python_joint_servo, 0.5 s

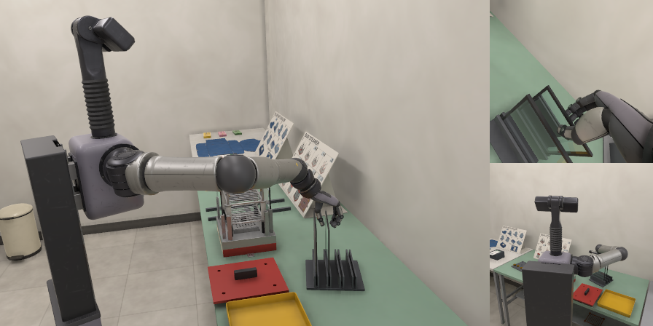R joints 99 56 67 89 -121 -59 74, 594 -291 963, -1 0 -100, 89 -46 -1, 16, tips 12 25 105, 18 53 106, 3 54 105, -10 54 102. Torso joints 828. Base. Camera -156 -1134 1503, 47 83 -29, 86 -51 -6
arm.servo_j([1.728, 0.985, 1.161, 1.559, -2.118, -1.026, 1.286])
arm.gripper.move(0.016)
arm.move_thumb(0.012, 0.025, 0.105)
arm.move_index(0.018, 0.053, 0.106)
arm.move_middle(0.003, 0.054, 0.105)
arm.move_ring(-0.010, 0.054, 0.102)
torso.move(0.828)
base.move(0.000, 0.000, 0.000)

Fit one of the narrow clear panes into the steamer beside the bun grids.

arm.servo_j([1.720, 0.984, 1.164, 1.557, -2.124, -1.023, 1.289])
arm.gripper.move(0.006)
arm.move_thumb(0.012, 0.030, 0.105)
arm.move_index(0.018, 0.047, 0.106)
arm.move_middle(0.003, 0.049, 0.105)
arm.move_ring(-0.010, 0.050, 0.102)
